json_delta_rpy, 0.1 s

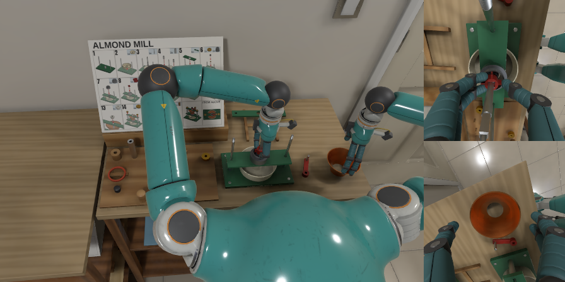R 383 -308 90, 0 1 -100, -94 34 0, 126, tips 0 -73 146, 12 71 146, -12 71 146. L 400 -22 116, 2 2 -100, -100 6 -2, 23, tips 0 21 145, 12 -19 146, -12 -20 147. Base. Camera -191 207 890, 63 -8 -77, -9 -100 2

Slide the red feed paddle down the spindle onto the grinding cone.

{"left": {"grip": 0.25, "thumb": {"thumb_x": 0.0, "thumb_y": 3.1, "thumb_z": 0.0}, "index": {"index_x": 0.0, "index_y": -3.4, "index_z": 0.1}, "middle": {"middle_x": 0.0, "middle_y": -3.3, "middle_z": 0.0}}}
